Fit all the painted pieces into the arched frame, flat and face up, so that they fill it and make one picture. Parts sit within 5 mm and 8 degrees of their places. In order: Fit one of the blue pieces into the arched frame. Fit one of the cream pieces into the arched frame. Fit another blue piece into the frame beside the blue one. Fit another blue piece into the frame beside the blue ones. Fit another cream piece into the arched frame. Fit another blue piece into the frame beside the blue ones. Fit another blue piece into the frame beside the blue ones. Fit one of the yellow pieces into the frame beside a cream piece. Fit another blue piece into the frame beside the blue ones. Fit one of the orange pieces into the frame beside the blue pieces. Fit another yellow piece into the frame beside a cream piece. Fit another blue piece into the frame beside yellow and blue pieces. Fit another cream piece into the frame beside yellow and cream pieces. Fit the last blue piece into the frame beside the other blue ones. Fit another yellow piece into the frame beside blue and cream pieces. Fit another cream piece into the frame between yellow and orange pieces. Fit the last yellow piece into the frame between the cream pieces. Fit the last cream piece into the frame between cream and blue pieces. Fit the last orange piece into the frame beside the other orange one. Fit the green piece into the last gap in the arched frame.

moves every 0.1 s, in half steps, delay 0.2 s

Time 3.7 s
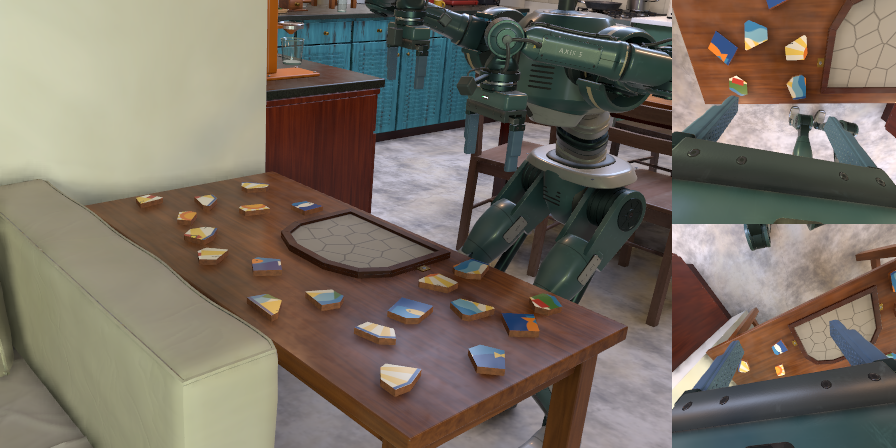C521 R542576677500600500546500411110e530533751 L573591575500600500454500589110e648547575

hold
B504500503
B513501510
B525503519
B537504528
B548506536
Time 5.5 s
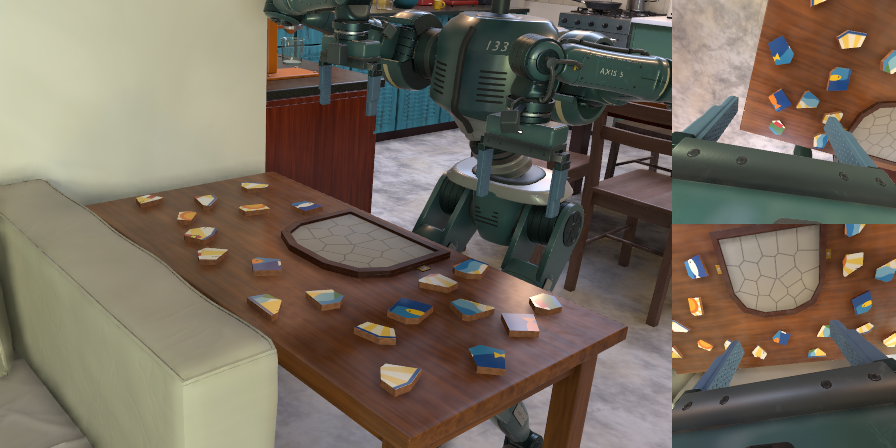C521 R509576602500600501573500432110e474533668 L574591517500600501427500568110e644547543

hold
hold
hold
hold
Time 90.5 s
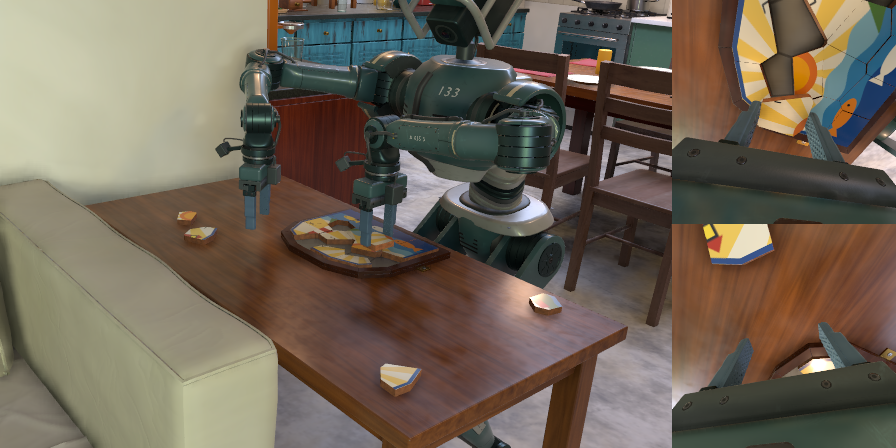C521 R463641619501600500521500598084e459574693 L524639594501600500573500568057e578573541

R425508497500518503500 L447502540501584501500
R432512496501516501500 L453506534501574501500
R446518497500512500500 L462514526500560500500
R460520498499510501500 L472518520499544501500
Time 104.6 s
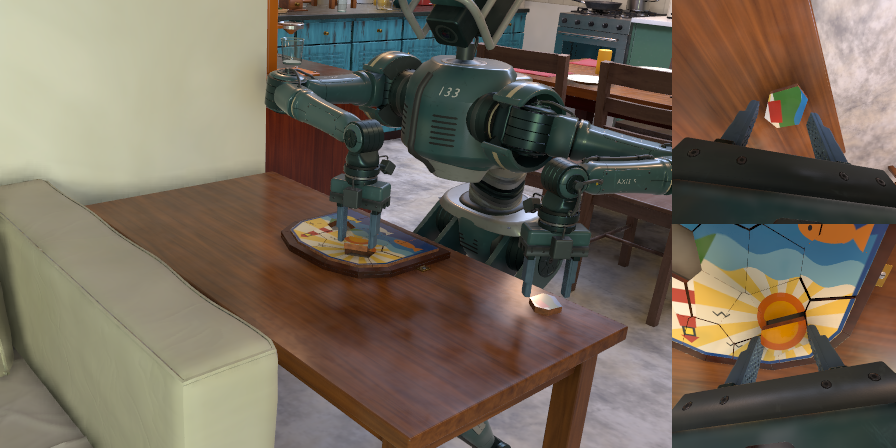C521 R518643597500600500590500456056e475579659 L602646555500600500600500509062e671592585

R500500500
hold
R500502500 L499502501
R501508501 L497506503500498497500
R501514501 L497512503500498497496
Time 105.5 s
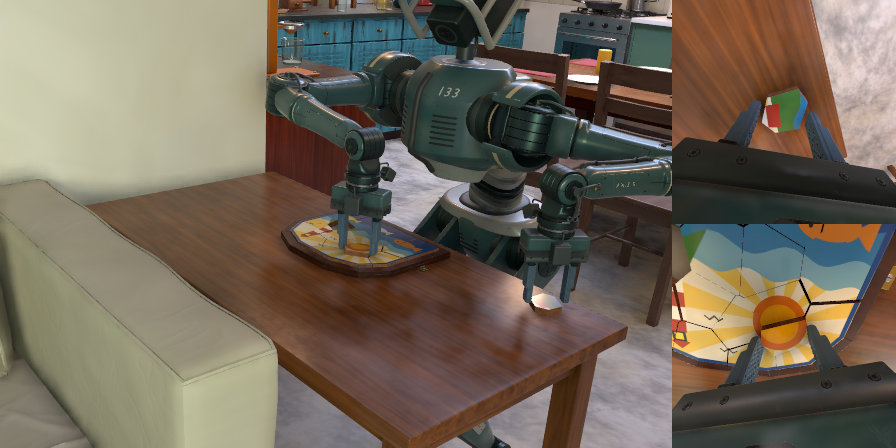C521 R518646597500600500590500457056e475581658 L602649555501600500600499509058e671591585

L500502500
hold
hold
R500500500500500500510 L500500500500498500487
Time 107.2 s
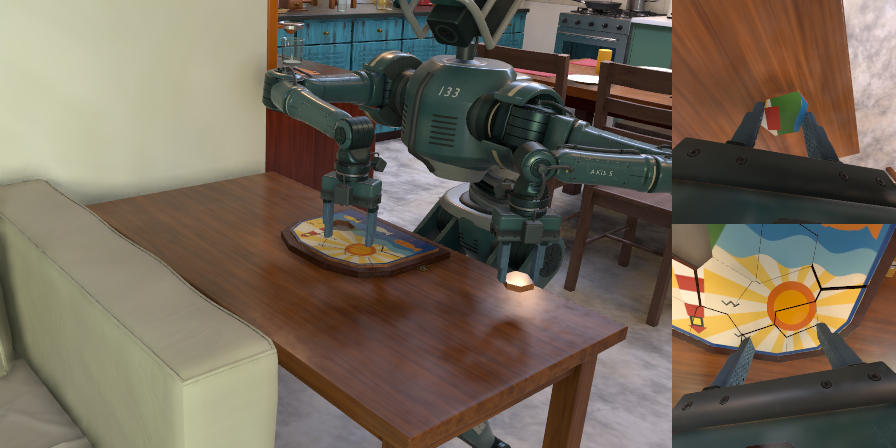C521 R512641597500600500590500457079e473579661 L585639557500600500599500513049e660589565

R443480500 L376500536501492501500e360462425
R443476500 L386500541501492501500
R443474500 L391498544500492503500
R443474500 L401500551501492501500
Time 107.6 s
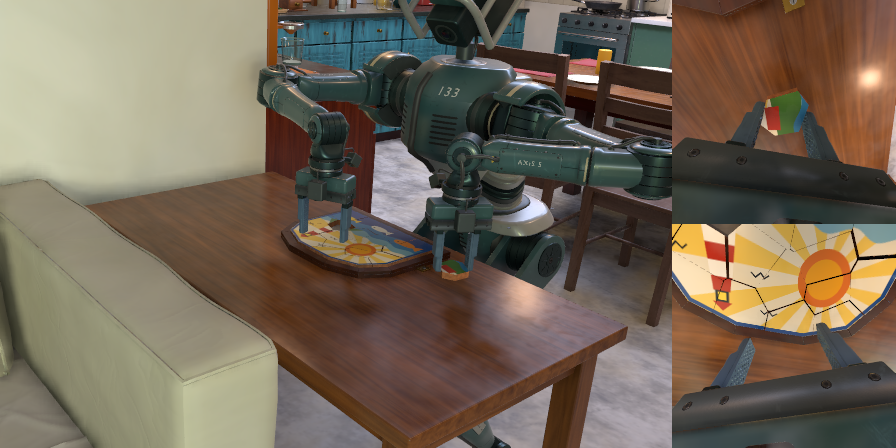C521 R499639597500600500590500457079e469578666 L557638563500600501598500518049e629580543

R443474500 L408500556501492501500
R441476500 L416500562501492501500e382482504
R443476500 L423500567501492501500e390482513
R445476499 L431498573500492500500
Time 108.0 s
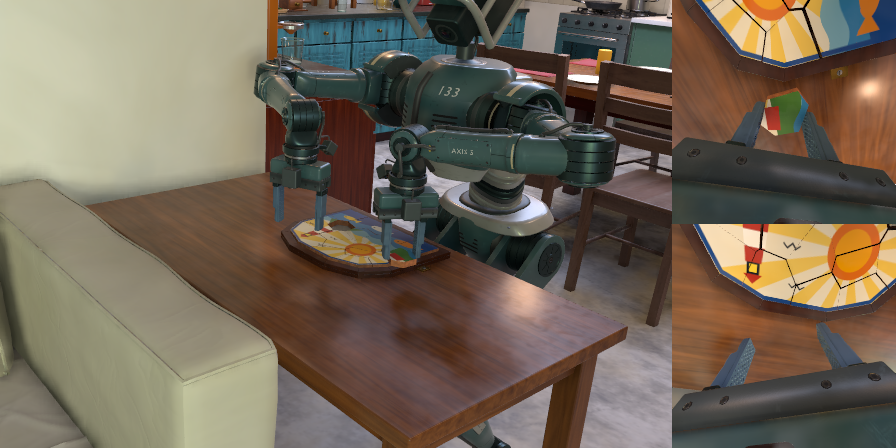C521 R487633597500600500590500457079e467576670 L534638574500600500597500524049e600576537

R448478499 L441498578500492500500
R457480501 L448500582501492501500
R467486500 L454500587501494501500
R479492500 L463498593501494501500e414492545
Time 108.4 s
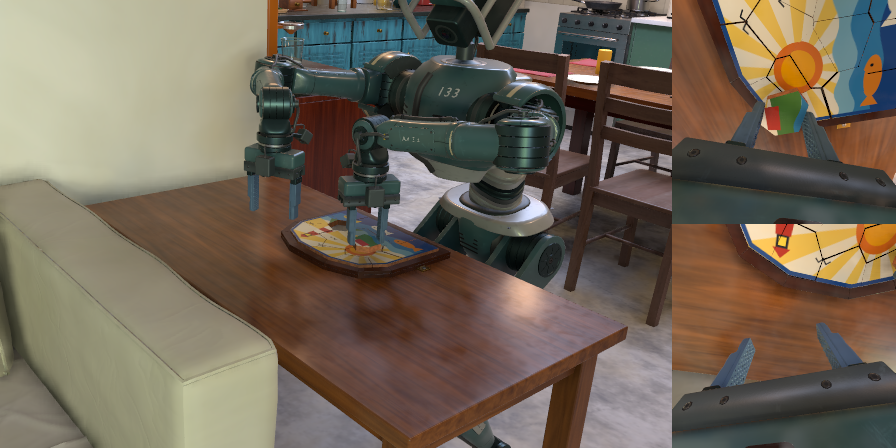C521 R474628596500600500590500457079e467574672 L519638590500600500595500530049e575573542

R490496501 L471498596500492500500e416486554
R494498500 L478500601500492500500
L485504597501494501500
L493512585501494501500
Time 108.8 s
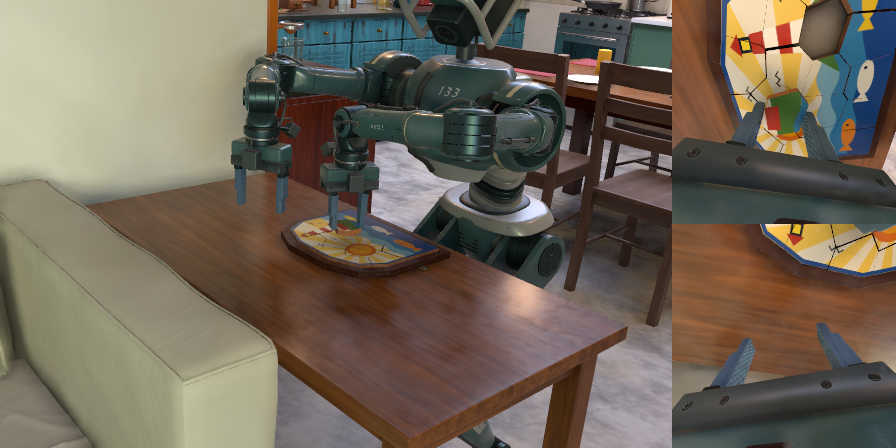C521 R469626597500600500590500457079e466573672 L510638611500600500593500536049e556571552

L498518566
L499518544501498499500
L500514524
L501508510
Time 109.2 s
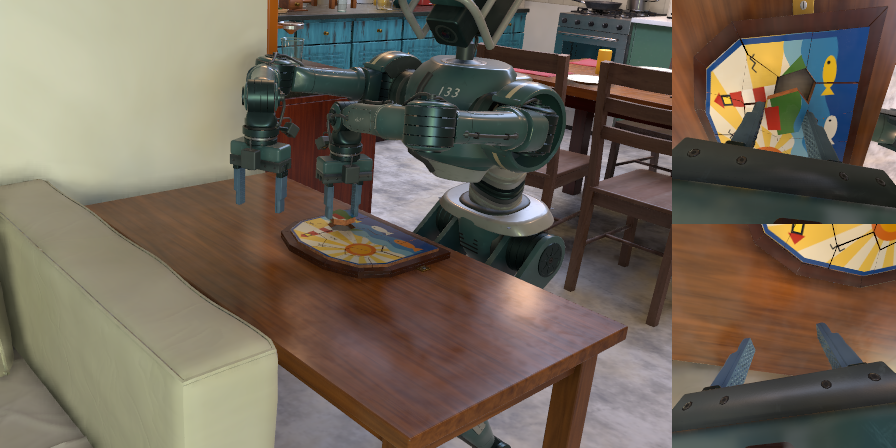C521 R469626596500600500590500457079e466573672 L508640629499600500592501540049e542572564

hold
hold
L500508500500498500500
L500514503
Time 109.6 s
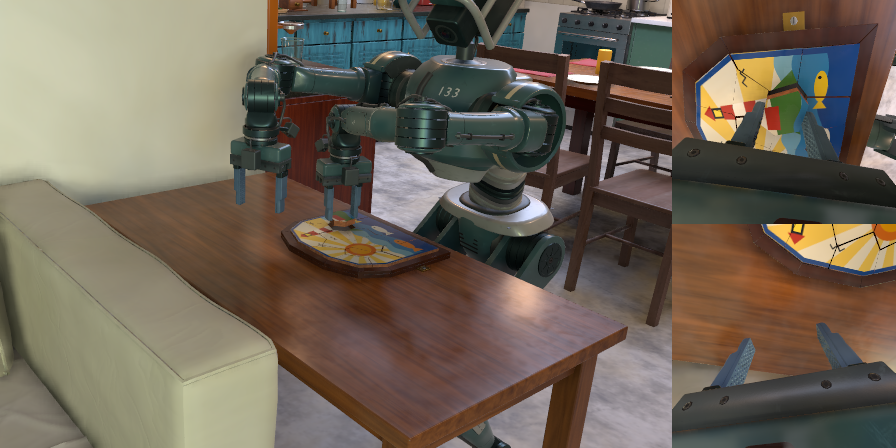C521 R469626596500600500590500457079e466573672 L508643633500600500592500540049e540574566

L500516503
L499514501
L500510500
L500508500
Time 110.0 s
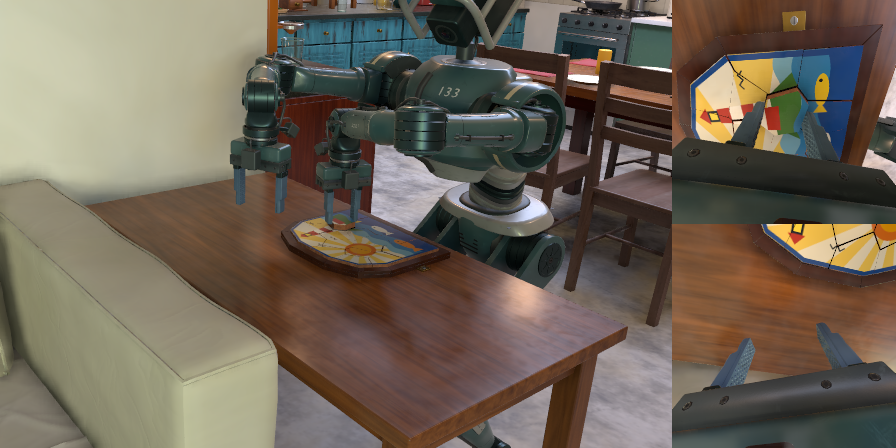C521 R469626596500600500590500457079e466573672 L508645633500600500591500541049e540575566

hold
hold
hold
L500500500500500500510
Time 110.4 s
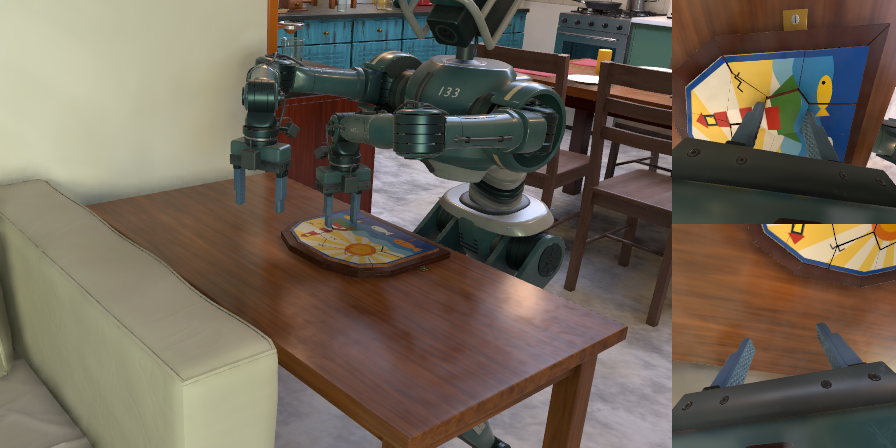C521 R469626596500600500590500457079e466573672 L508647633500600500591500541049e540576567

L500500500500500500508
hold
hold
L500492500
L500478500
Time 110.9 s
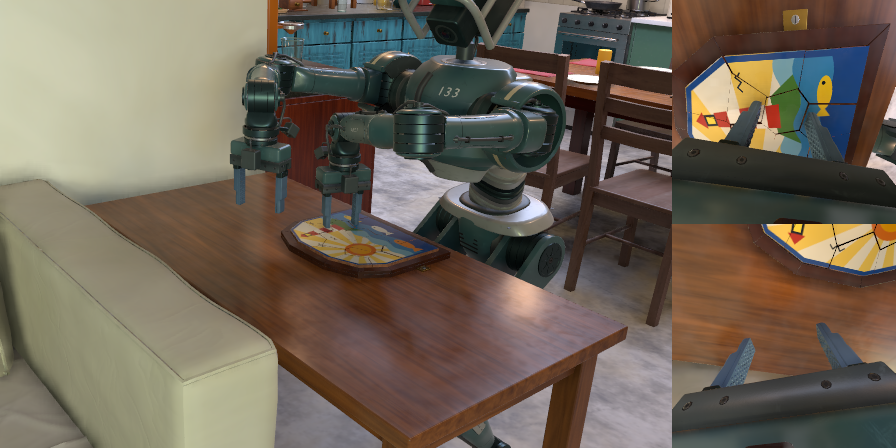C521 R469626596500600500590500457079e466573672 L508647633500600500591500541057e540576567

L508472490
L518476473
L538474444500500500523e549476453
L561464413e586470425
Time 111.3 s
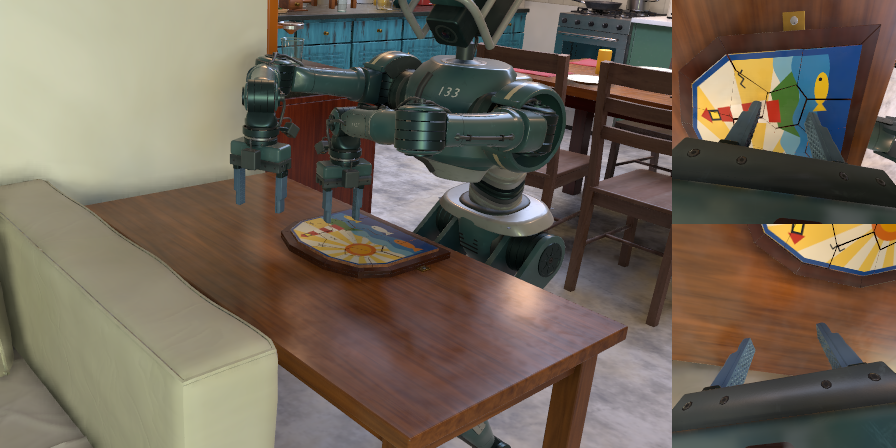C521 R469626596500600500590500457079e466573672 L508643632500600500591500541057e541574566

L566458406499500501500e603474420
L560462417e598482439
L543462437e580484457
L525454462e552478480
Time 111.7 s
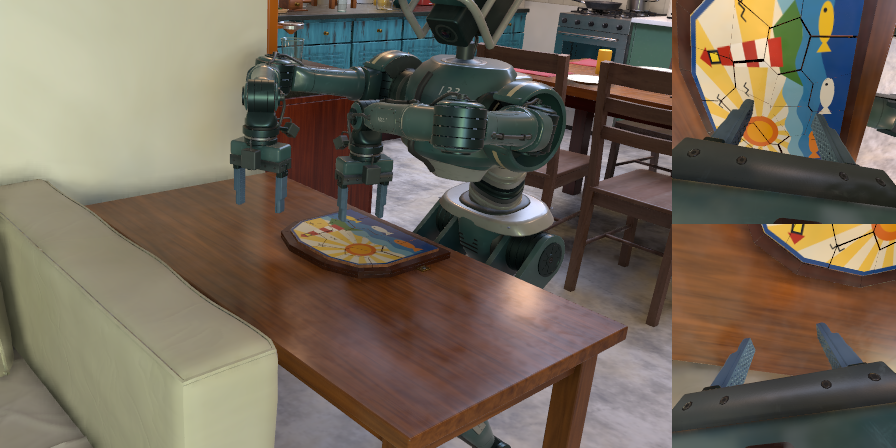C521 R469626596500600500590500457079e466573672 L520636616499600501591501541079e557569551

L512458481
L505480493
L501496499
hold
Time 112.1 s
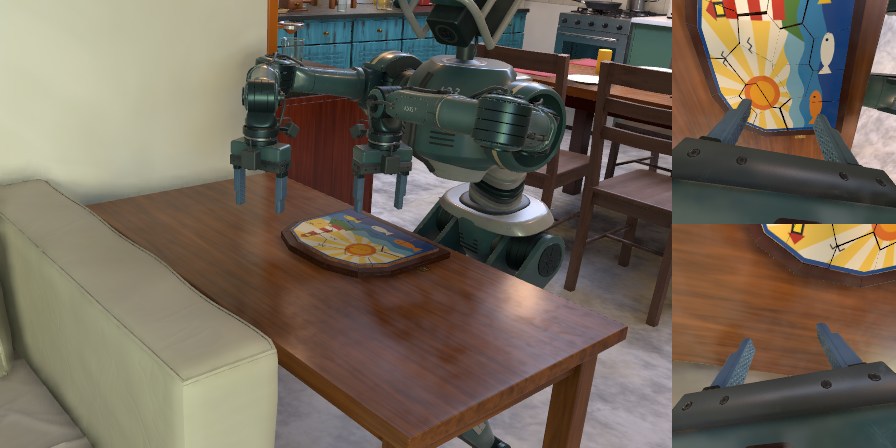C521 R469626596500600500590500457079e466573672 L526626607499600501591501541080e570565545

hold
hold
hold
hold
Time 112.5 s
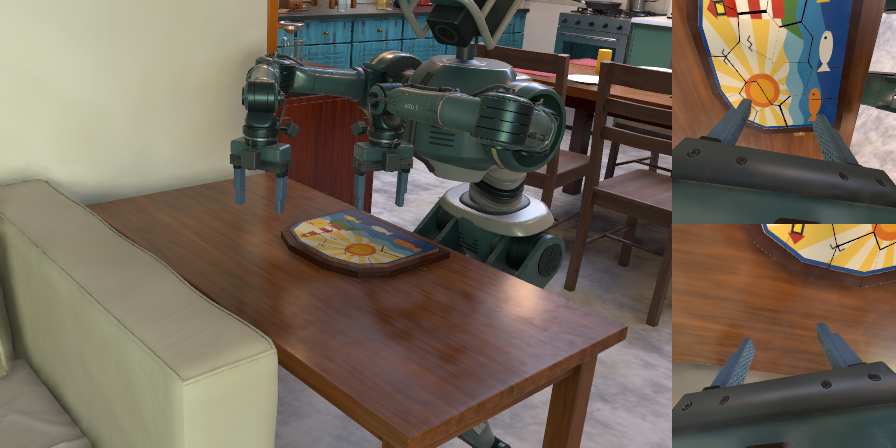C521 R469626596500600500590500457079e466573672 L527626607499600500591500541080e571565545

hold
hold
hold
hold
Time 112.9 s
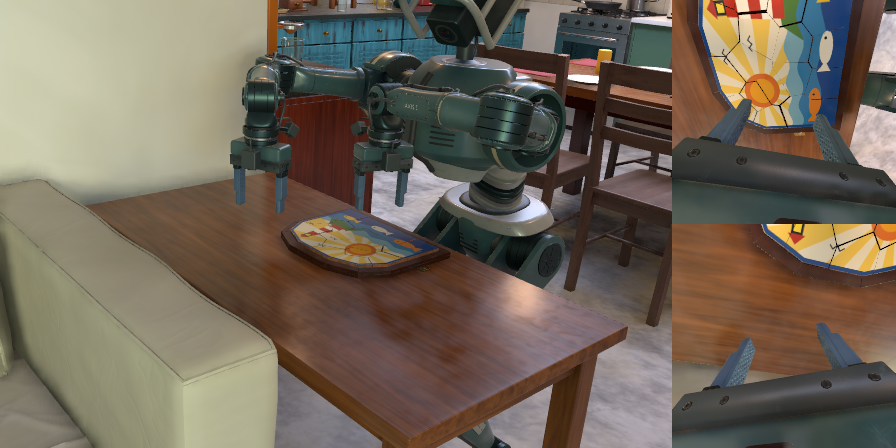C521 R469626596500600500590500457079e466573672 L527626607499600500591500541080e571565545

done
